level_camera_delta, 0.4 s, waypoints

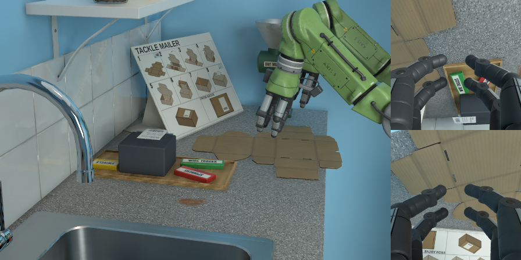R 305 402 1582, -22 97 9, -39 0 -92, 23, tips 18 -20 146, 18 19 147, -18 19 147, -18 -19 147. L 187 403 1309, -22 97 10, -39 0 -92, 23, tips 18 20 147, 18 -20 147, -18 -20 147, -18 20 146. Base. Camera 532, 0 30 95, 100 -1 0

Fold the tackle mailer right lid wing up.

R393559541497473487501t500500501i500500500m500500500r500500500 L478559624496473488501t500500500i500499500m500500500r500500500 B500500500
